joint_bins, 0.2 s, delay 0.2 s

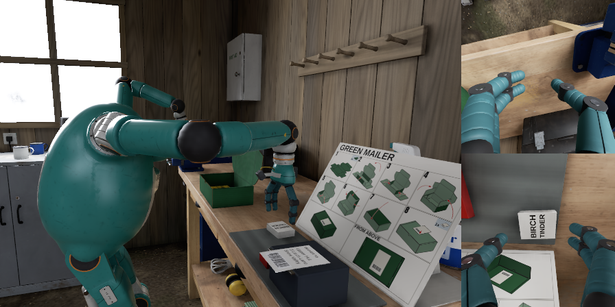R joints 72 79 -55 94 92 -90 -63, 483 -379 69, 0 0 -100, -9 100 0, 93, tips 0 -56 145, 12 54 146, -12 54 146. L joints 37 128 -27 133 105 -59 -66, 339 399 147, 24 8 -97, 22 97 13, 39, tips 0 28 145, 12 -28 147, -12 -28 147. Torso joints 469. Base. Camera 92 -1129 375, 29 94 -16, 96 -29 1

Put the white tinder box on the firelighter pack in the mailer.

124 127 127 128 125 133 128 189 128 128 128 128 128 128 128 128 128 128 128 128 128 128 128 128 79 128 128 128 128 128 128 128 128 128 128 128 128 128
